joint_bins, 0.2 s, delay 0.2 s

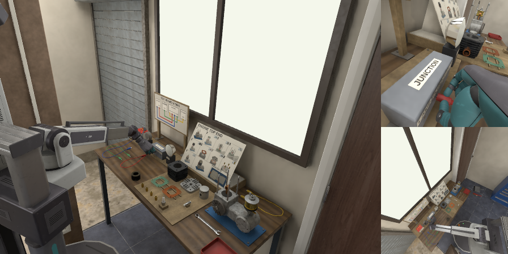R joints -2 70 210 133 72 -39, 748 -115 798, 42 -17 -89, -39 -92 0, 0, tips 16 37 105, 19 57 103, 7 33 70, -8 29 64, -17 31 57. Torso joints 706. Base. Camera -615 -978 1729, 84 35 -40, 40 -92 4

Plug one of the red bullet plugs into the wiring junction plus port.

128 128 129 128 128 128 0 128 128 127 128 128 128 128 128 128 128 128 128 128 128 128 128 128 128 128
